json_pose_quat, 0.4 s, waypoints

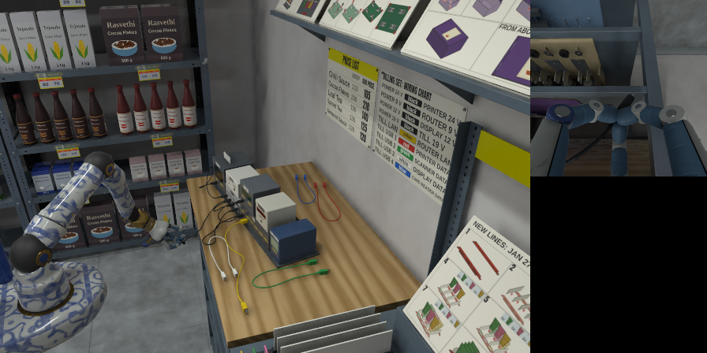R 552 294 722, 71 -13 -69, 50 79 36, 1, tips 0 -9 134, 4 3 132, -9 7 134. Base. Camera 261 -1183 1790, 38 80 -46, 90 -43 -2
{"arm": {"position": [0.552, 0.294, 0.722], "rotation": [0.390, 0.318, 0.862, 0.066], "gripper": 0.001, "thumb": [0.000, -0.009, 0.134], "index": [0.004, 0.003, 0.132], "middle": [-0.009, 0.007, 0.134]}, "base": [0.000, 0.000, 0.000]}

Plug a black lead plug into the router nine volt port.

{"arm": {"position": [0.552, 0.294, 0.802], "rotation": [0.353, 0.497, 0.776, 0.163], "gripper": 0.000, "thumb": [0.000, 0.002, 0.126], "index": [-0.007, -0.004, 0.122], "middle": [0.005, -0.003, 0.122]}, "base": [-0.001, 0.000, 0.000]}
